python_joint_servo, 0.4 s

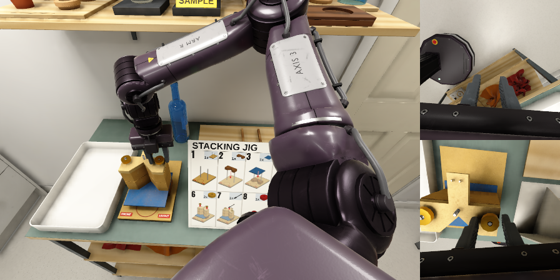R joints 125 43 -133 107 -66 19 -170, 475 -240 1038, -1 0 -100, -66 -75 0, 38. L joints 127 55 -131 121 -71 12 -119, 410 250 1031, 0 0 -100, 100 0 0, 30. Torso joints 801. Base. Head -49 46. Camera 109 -61 1513, 45 -52 -72, -75 -66 0
right.servo_j([2.187, 0.750, -2.329, 1.866, -1.149, 0.333, -2.973])
right.gripper.move(0.038)
left.servo_j([2.210, 0.956, -2.289, 2.120, -1.233, 0.208, -2.070])
left.gripper.move(0.030)
torso.move(0.801)
base.move(0.000, 0.000, 0.000)
head.move(-0.855, 0.802)

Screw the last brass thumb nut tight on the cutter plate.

right.servo_j([2.303, 0.659, -2.502, 1.888, -0.998, 0.406, -3.008])
left.servo_j([2.212, 0.955, -2.287, 2.120, -1.235, 0.211, -2.070])
torso.move(0.800)
